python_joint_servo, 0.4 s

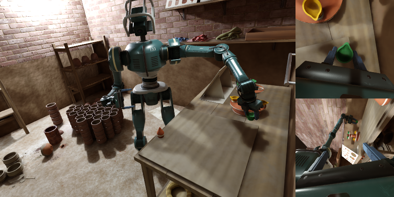R joints -33 8 17 124 -68 87 -16, 235 -128 184, 19 98 11, 35 4 -94, 110. L joints 91 56 -121 59 -93 75 122, 480 567 104, -15 33 -93, 90 44 1, 48. Torso joints 413. Base. Camera 1267 54 655, -90 -6 -43, 0 99 -13
right.servo_j([-0.579, 0.141, 0.292, 2.172, -1.190, 1.527, -0.286])
right.gripper.move(0.110)
left.servo_j([1.588, 0.979, -2.107, 1.036, -1.625, 1.305, 2.136])
left.gripper.move(0.048)
torso.move(0.413)
base.move(0.000, 0.000, 0.000)

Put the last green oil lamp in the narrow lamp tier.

left.servo_j([1.762, 1.238, -2.102, 1.205, -1.770, 1.292, 1.739])
left.gripper.move(0.042)
